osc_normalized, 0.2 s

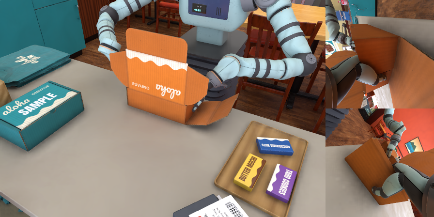R 510 -114 832, 19 21 -96, -8 98 20, 23, tips 13 25 103, 18 61 105, 4 61 105. L 506 122 833, 69 9 -71, -7 100 7, 0, tips 14 -34 104, 18 -43 106, 3 -44 105. Base. Camera 1192 371 1373, -70 -38 -60, -48 87 1

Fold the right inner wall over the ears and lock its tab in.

[-0.002, 0.014, 0.000, -0.170, -0.003, -0.037, 0.85, 0.005, 0.018, -0.006, 0.001, -0.013, -0.002, 0.000, -0.009, -0.001, 0.000, 0.000, 0.000, 0.000, 0.000, 0.000, 1.00, 0.000, 0.000, 0.000, 0.000, 0.000, 0.000, 0.000, 0.000, 0.000, 0.000, 0.000, 0.000]
